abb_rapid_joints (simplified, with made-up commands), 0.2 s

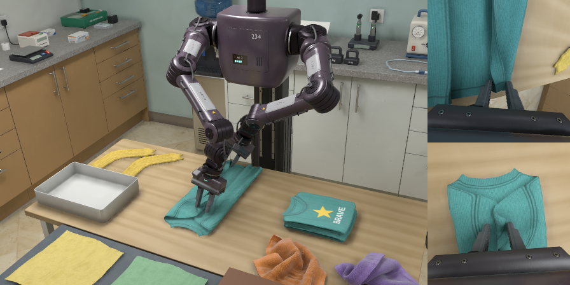R joints 80 -9 -119 52 -66 -10 -20, 563 6 30, 25 -19 -95, -10 -98 17, 32. L joints 74 25 -126 118 -25 -27 -18, 249 -43 26, 0 -48 -88, -1 -88 48, 26. Torso joints 813. Base. Camera 1690 683 985, -77 -42 -47, -46 89 -5
T_ROB_R: MoveAbsJ [80.1,-9.0,-118.9,51.9,-65.8,-9.7,-19.9], v10, fine, tool0;
T_ROB_R: g_MoveTo 31.9;
T_ROB_L: MoveAbsJ [74.3,24.8,-125.9,118.3,-24.9,-27.2,-18.2], v10, fine, tool0;
T_ROB_L: g_MoveTo 25.8;
Set_torso [812.8];
Set_base [0.0,0.0,0.0];

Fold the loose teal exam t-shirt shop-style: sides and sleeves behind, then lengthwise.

T_ROB_R: MoveAbsJ [80.5,-7.5,-118.0,53.7,-64.4,-9.2,-20.6], v40, fine, tool0;
T_ROB_L: MoveAbsJ [75.2,22.6,-124.4,118.2,-30.7,-27.7,-13.2], v50, fine, tool0;
Set_base [0.1,0.1,0.0];
